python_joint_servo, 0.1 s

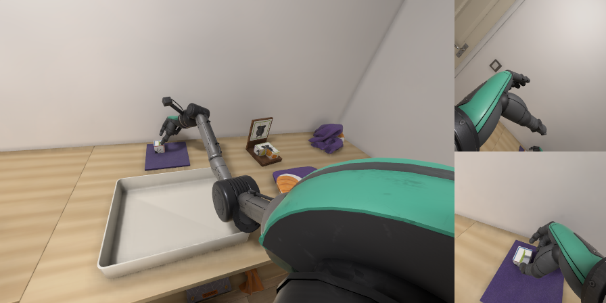R joints 52 15 19 62 26 -66 13, 709 -379 872, 27 51 -82, 89 -46 1, 32, tips 14 15 125, 15 79 125, 6 43 74, -10 40 66, -21 39 60. L joints 58 50 -5 108 84 -46 76, 555 212 1337, 28 -96 3, -94 -28 -19, 96, tips 15 12 123, 21 -106 124, 4 -106 125, -13 -107 122, -28 -104 102. Torso joints 222. Base. Head -48 31. Camera 127 -67 1287, 49 -64 -59, -74 -66 11
right.servo_j([0.910, 0.269, 0.326, 1.076, 0.450, -1.153, 0.220])
right.gripper.move(0.032)
right.move_thumb(0.014, 0.015, 0.125)
right.move_index(0.015, 0.079, 0.125)
right.move_middle(0.006, 0.043, 0.074)
right.move_ring(-0.010, 0.040, 0.066)
right.move_little(-0.021, 0.039, 0.060)
left.servo_j([1.017, 0.881, -0.090, 1.880, 1.467, -0.807, 1.321])
left.gripper.move(0.096)
left.move_thumb(0.015, 0.012, 0.123)
left.move_index(0.021, -0.106, 0.124)
left.move_middle(0.004, -0.106, 0.125)
left.move_ring(-0.013, -0.107, 0.122)
left.move_little(-0.028, -0.104, 0.102)
torso.move(0.222)
base.move(0.000, 0.000, 0.000)
head.move(-0.843, 0.535)

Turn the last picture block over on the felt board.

right.servo_j([0.905, 0.268, 0.328, 1.077, 0.450, -1.149, 0.219])
right.move_thumb(0.015, 0.015, 0.125)
right.move_index(0.015, 0.080, 0.125)
right.move_middle(0.006, 0.043, 0.073)
right.move_ring(-0.010, 0.040, 0.065)
